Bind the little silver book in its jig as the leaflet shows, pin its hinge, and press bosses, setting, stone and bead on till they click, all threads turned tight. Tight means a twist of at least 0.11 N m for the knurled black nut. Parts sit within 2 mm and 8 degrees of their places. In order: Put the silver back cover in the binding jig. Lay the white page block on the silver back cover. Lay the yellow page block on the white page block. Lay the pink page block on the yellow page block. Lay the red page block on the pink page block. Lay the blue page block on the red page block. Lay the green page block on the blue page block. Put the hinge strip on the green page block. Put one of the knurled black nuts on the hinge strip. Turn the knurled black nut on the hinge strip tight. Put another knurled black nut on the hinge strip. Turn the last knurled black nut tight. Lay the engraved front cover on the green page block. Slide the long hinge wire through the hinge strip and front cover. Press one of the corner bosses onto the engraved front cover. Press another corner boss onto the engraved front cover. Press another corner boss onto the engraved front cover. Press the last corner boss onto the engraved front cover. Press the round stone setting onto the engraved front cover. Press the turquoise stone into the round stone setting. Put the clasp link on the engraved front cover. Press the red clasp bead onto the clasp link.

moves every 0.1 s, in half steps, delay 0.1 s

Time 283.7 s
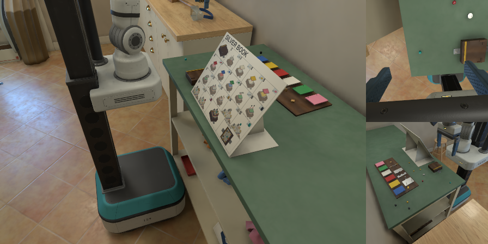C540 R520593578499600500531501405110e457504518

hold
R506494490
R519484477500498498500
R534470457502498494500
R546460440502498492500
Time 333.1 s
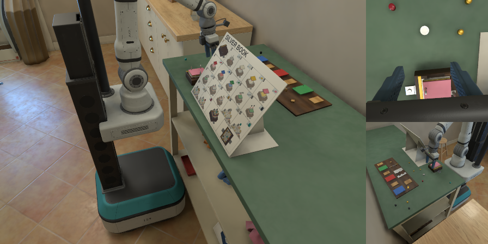C540 R535645541515599497532493406069e448546507

R612498510
R610496500500498502500
R612494490502496502500
R613494486504496502500
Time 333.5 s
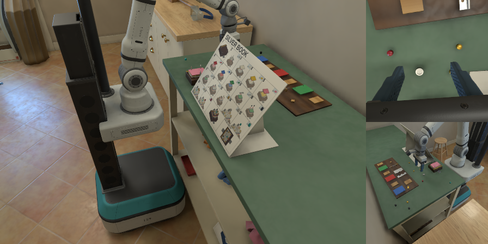C540 R559645543513599496534492406069e469550515

R611494482504498502500
R609498482502498504500
R611502482502498504500
R611508482504498502500
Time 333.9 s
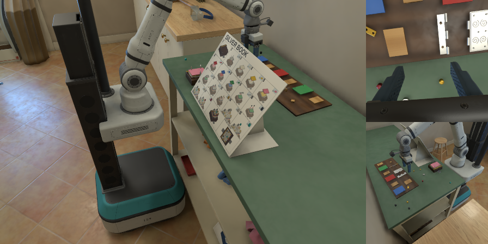C540 R582644539509600499536496407069e489558517

R607518484504498502500
R603528486504496502500
R590540489502496502500
R570548491502498500500
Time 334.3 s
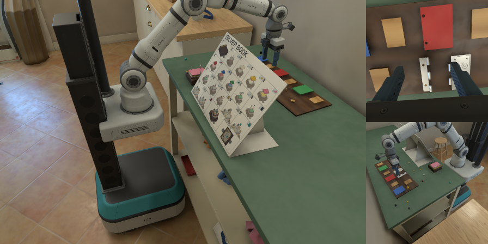C540 R605648536507600502539499408069e509572518

R542542496502498500500
R520530499
R506516500
R502508500
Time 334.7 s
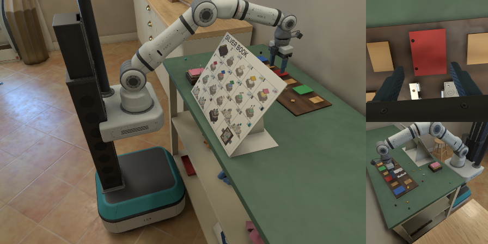C540 R613656536506600503540500408069e519583518

hold
hold
hold
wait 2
R502514496500500500497
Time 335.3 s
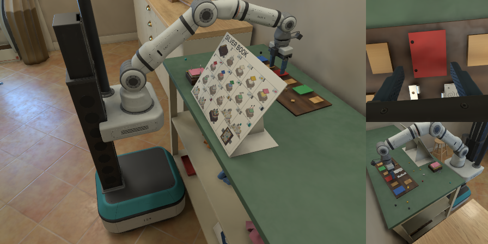C540 R613657536506600503540500408069e520583518

R502528494
R502528494
R500514498
R500504500
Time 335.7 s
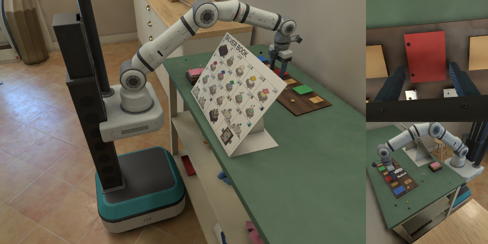C540 R614661535506600503539500408066e521584518

hold
R500500500
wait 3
R500500500500500500480
hold
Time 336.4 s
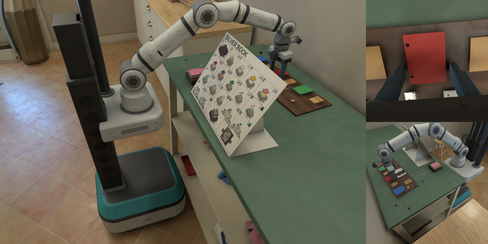C540 R614662535506600503539500408066e521584518

hold
hold
hold
hold
R498488500
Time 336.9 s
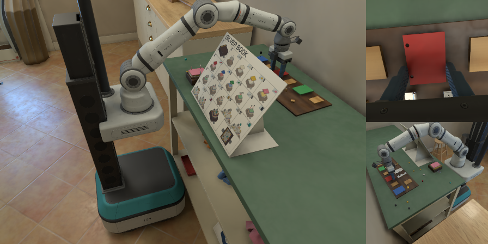C540 R614662535506600503539500408055e521585518

R494466500
R476446501498502500500
R448436506496502500500
R422434509496502500500
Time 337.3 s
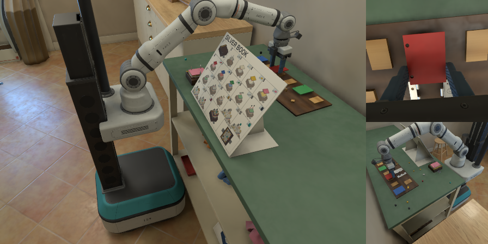C540 R610654535506600502539499408055e518581518

R404438511496502500500
R395450512494504502500
R389464516494504502500
R387480518494502502500
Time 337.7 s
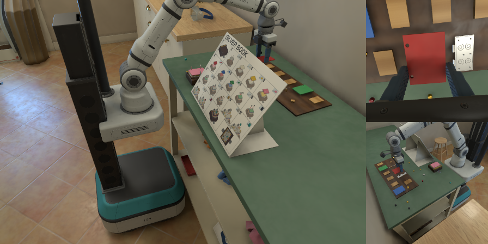C540 R590643537507600498537496407055e501566517

R385490516494502500500
R383500516494502500500
R383508516
R385510514496502502500
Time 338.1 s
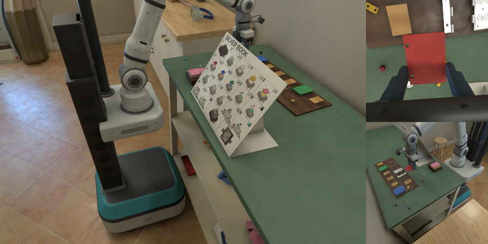C540 R566641540508600494535491407055e481554517

R386510508
R384506498500504500500
R384502486504504500500
R387494474506502502500
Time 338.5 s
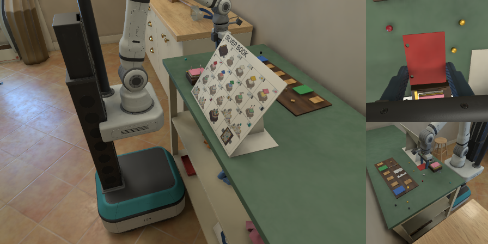C540 R541644541508599492533490406055e462548513

R391488460510502502500
R402490452510504502500
R414496453510504502500
R435504464508502502500
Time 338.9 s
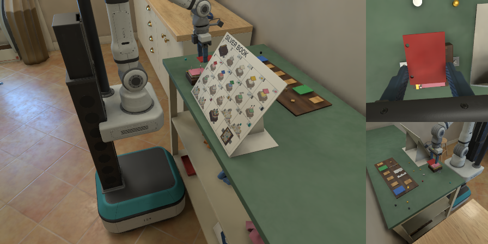C540 R519642532507600499531497405055e439546503

R461512477
R482514489502500502500
R494512496
hold
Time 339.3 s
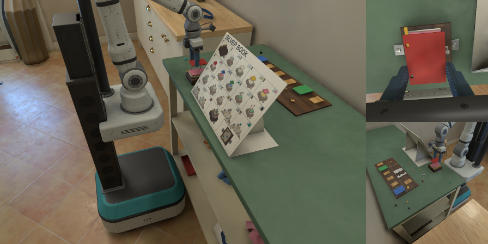C540 R512645528506600502531500405055e429547500

hold
hold
R502514500
R500528502
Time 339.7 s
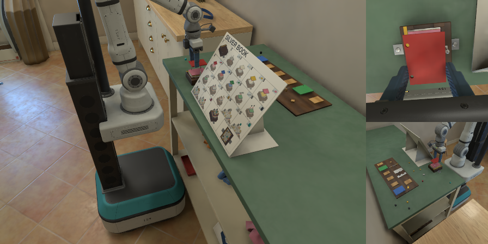C540 R512645528506600502531500405055e429547500

R500532502
R500528500
R500522500
R500516500
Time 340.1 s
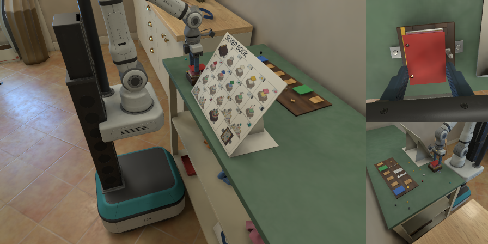C540 R512652528506600502531500405055e432547501

R500508500
hold
hold
hold
R500506500
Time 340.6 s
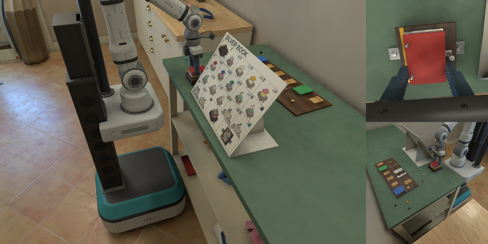C540 R512653528506600502531500405055e433547501

R500512500
R500512500
R500508500500500498511
hold
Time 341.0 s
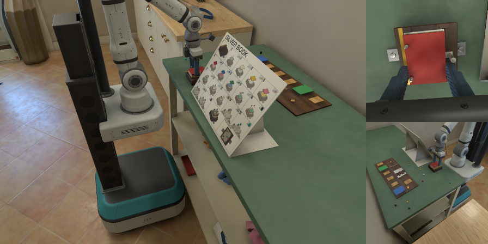C540 R512655528506600502531500405055e434547502

hold
hold
R500496498
R500476498
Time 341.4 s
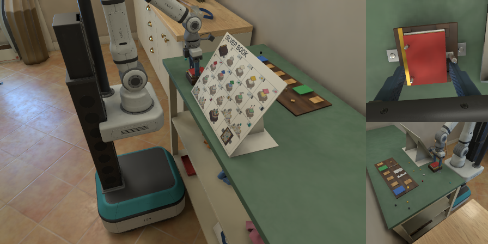C540 R512656528507600502531500405066e434547502

R502458502
R516452511
R535460519498498502503
R565476534
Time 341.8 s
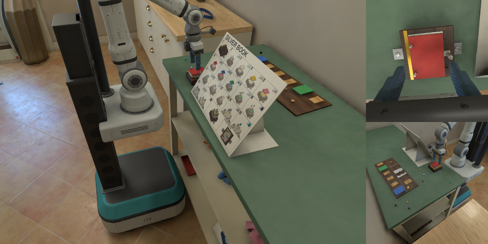C540 R514647529507600502531500405066e432547501

R586488549498496502500
R598496558500496502500
R600498558500498502500
R600494556500498502500
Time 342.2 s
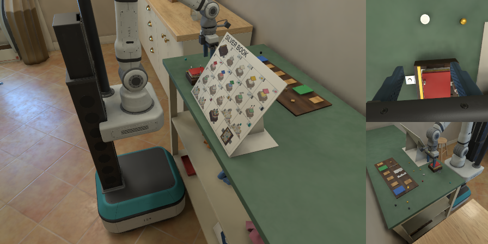C540 R532645540505600501533499406069e449546507

R602490554500496502500
R602484552500496502500
R600480550500498502500
R600484552500498502500
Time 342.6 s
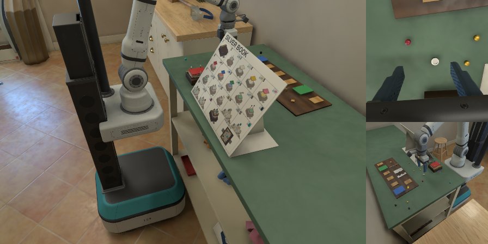C540 R553642551503600500535499407069e470550516

R600494552500498502500
R602508552500498502500
R600522550500496500500
R596538548500496500500
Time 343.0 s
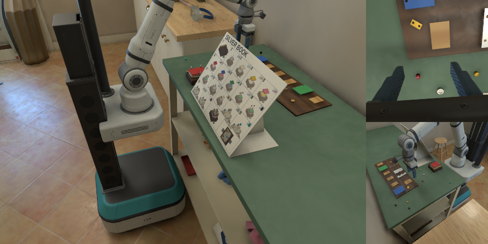C540 R575641562500600500537500407069e489560525

R590548547
R581552541500498500500
R565552532
R541542520
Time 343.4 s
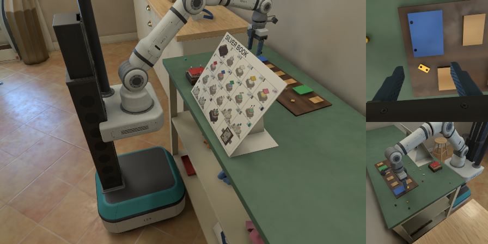C540 R593651571499600499539500408069e508576533

R520530511
R506514504
R502506500
hold
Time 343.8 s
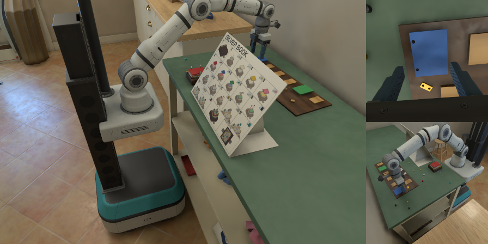C540 R597657574500600500539500408069e514583536

R500500500
hold
R500500500
R500502498500498500497
R502514494
R502528490500500500500
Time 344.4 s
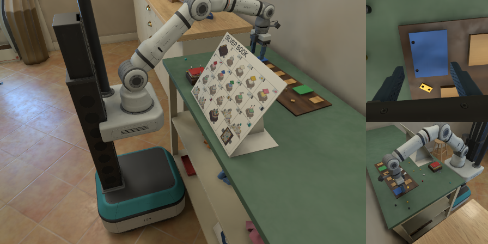C540 R597657574500600500539500408068e514583536

R502526492
R500516498
hold
hold
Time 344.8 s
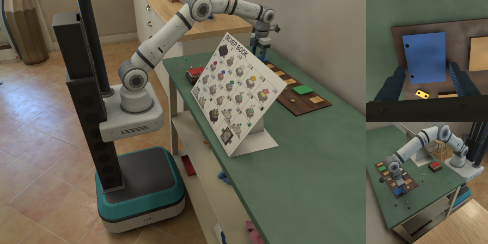C540 R598662572500600500539500408066e515584536

hold
R500498500500500500480
hold
hold
hold
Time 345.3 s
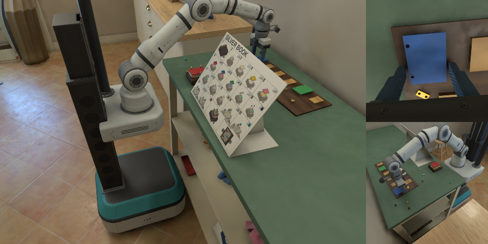C540 R598662572500600500539500408060e515584536

hold
hold
R498498498
R498480498
R492460496
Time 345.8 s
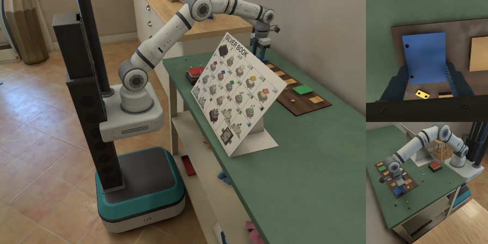C540 R597661572500600500539500408055e515584536

R470444487500502500500
R447436474
R427436463500502500500
R417444459500502500500
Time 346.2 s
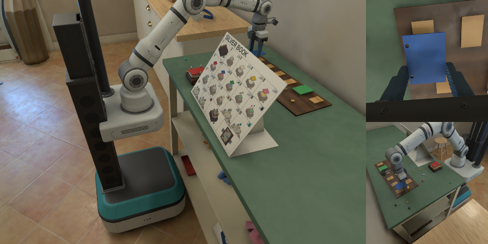C540 R590650568500600500539500408055e508576533

R410456457
R406464457500504502500
R404478454
R402490452
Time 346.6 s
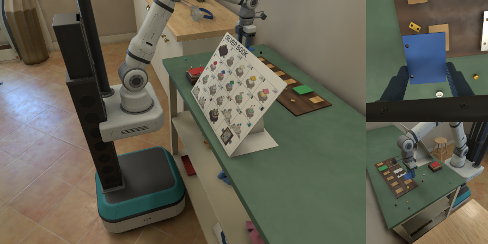C540 R571641559501600500536500407055e491561525

R402502452498502500500
R402508452
R402510452500502502500
R402506450500504502500
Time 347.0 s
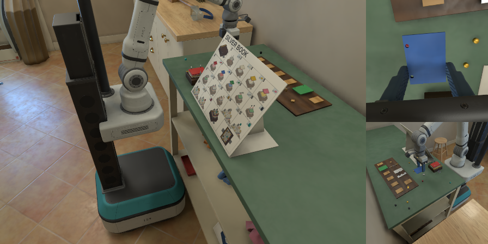C540 R550642549501600500535499406055e472551517

R404500448
R404494448500504502500
R404492448
R406492449500504502500
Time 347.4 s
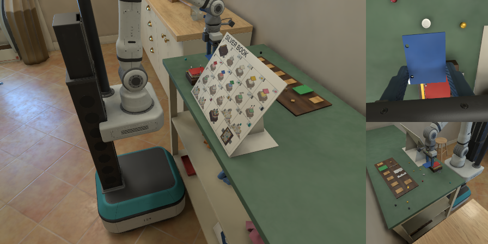C540 R529642538500600500533500405055e453547508

R418498453
R433506462
R459514476
R478516487500502500500
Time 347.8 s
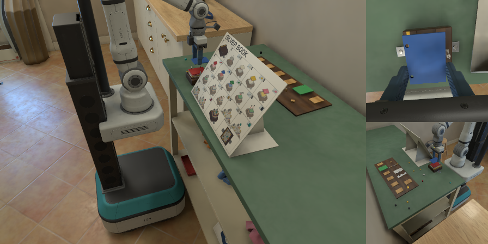C540 R513643529500600500531500405055e435547502

R494512496
R498506498
hold
hold
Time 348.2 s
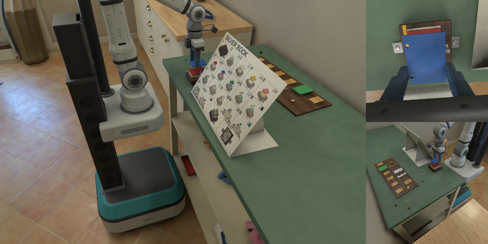C540 R512645528500600500531500405055e433547501

hold
R500514500500498500500
R500528502
R500532502500498500500
R500526500
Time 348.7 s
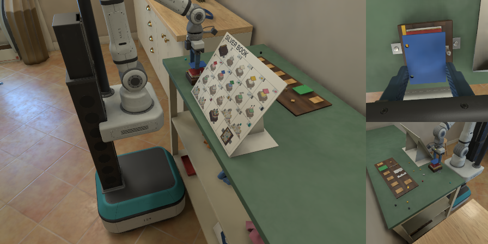C540 R512648528500600500531500405055e434547502

R500520500
R500516500
hold
hold
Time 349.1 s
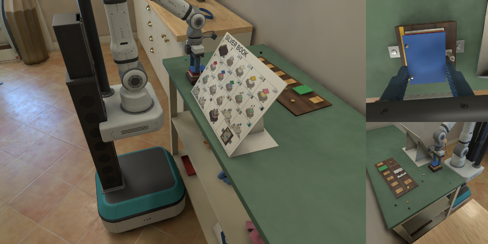C540 R512653528500600500532500405055e437546502

R500504498
R500502498500500498500
hold
R502500500
hold
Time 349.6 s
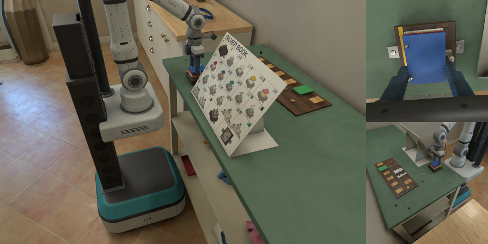C540 R512653528501600501532500405055e436547502

R500500502
hold
R498500500
hold
